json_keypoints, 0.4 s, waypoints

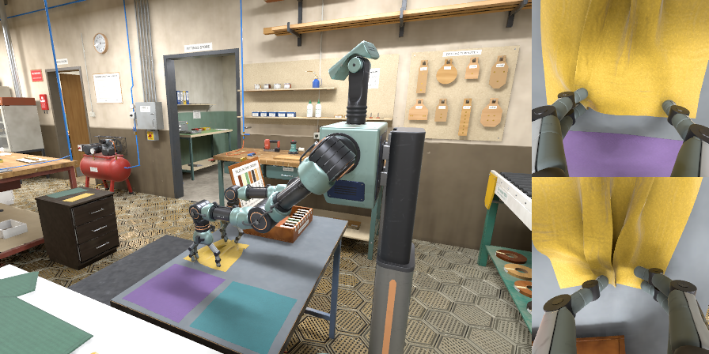R 619 -98 817, 3 7 -100, 100 1 3, 40, tips 0 -25 144, 12 26 146, -12 37 147. L 617 116 815, 3 -8 -100, -100 0 -3, 105, tips 0 67 143, 12 -53 147, -12 -56 146. Base. Camera -107 1018 1458, 42 -87 -24, -90 -43 0
{"right": {"points": [615.2, -105.6, 936.3, 589.3, -97.9, 815.7, 648.8, -97.3, 817.6], "thumb": [0.0, -25.2, 144.1], "index": [11.5, 26.5, 146.0], "middle": [-11.5, 36.6, 146.7]}, "left": {"points": [613.4, 125.5, 934.5, 554.6, 116.2, 813.1, 679.2, 116.8, 816.7], "thumb": [0.0, 67.3, 143.0], "index": [11.5, -52.6, 146.6], "middle": [-11.5, -56.2, 146.0]}, "base": [0.0, 0.0, 0.000]}

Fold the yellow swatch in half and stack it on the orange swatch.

{"right": {"points": [613.0, -106.3, 937.2, 584.4, -98.5, 817.1, 645.0, -97.9, 817.9], "thumb": [0.0, -29.1, 145.1], "index": [11.5, 27.5, 146.0], "middle": [-11.5, 29.5, 146.6]}, "left": {"points": [612.5, 125.7, 937.2, 559.1, 116.2, 816.5, 670.9, 116.9, 818.7], "thumb": [0.0, 56.5, 145.3], "index": [11.5, -53.8, 146.6], "middle": [-11.5, -48.6, 147.0]}}
